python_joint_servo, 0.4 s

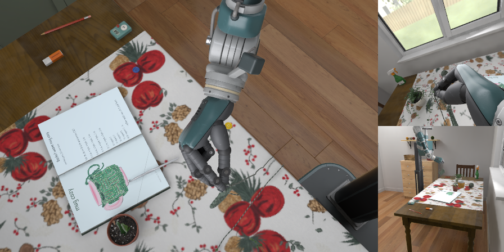R joints -26 132 -31 128 89 44 71, 419 -239 1099, 17 82 -54, 98 -20 0, 0, tips 16 43 125, 24 50 125, 7 47 124, -11 43 56, -22 42 51. Torso joints 803. Camera 521 -145 1669, -19 -33 -92, -81 58 -4
arm.servo_j([-0.455, 2.301, -0.538, 2.226, 1.558, 0.769, 1.241])
arm.gripper.move(0.000)
arm.move_thumb(0.016, 0.043, 0.125)
arm.move_index(0.024, 0.050, 0.125)
arm.move_middle(0.007, 0.047, 0.124)
arm.move_ring(-0.011, 0.043, 0.056)
arm.move_little(-0.022, 0.042, 0.051)
torso.move(0.803)

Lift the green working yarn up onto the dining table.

arm.servo_j([-0.317, 2.306, -0.410, 2.166, 1.491, 0.589, 1.495])
arm.move_thumb(0.017, 0.057, 0.119)
arm.move_index(0.021, 0.042, 0.122)
arm.move_middle(0.006, 0.041, 0.121)
arm.move_ring(-0.011, 0.044, 0.055)
arm.move_little(-0.022, 0.041, 0.051)
torso.move(0.804)
